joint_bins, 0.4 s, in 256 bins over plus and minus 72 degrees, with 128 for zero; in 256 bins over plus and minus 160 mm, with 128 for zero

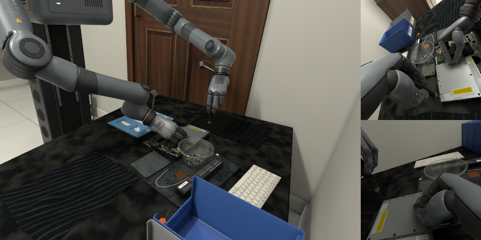R joints 35 12 -81 74 150 44 -26, 473 162 533, 25 74 -63, 95 -32 1, 0, tips 17 39 122, 24 50 125, 6 44 71, -13 40 63. L joints 20 59 -36 95 89 -52 -51, 529 272 626, 1 0 -100, -40 92 -1, 7, tips 17 -34 123, 24 -57 124, 6 -59 124, -14 -43 56. Torso joints 527. Base. Camera 883 -468 960, -50 74 -44, 81 59 7

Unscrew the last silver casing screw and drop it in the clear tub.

128 128 128 128 128 128 128 0 128 128 128 128 128 128 128 128 128 128 128 128 158 107 119 81 144 68 41 0 128 128 128 128 128 128 128 128 128 128 128 128 128 128 128 128
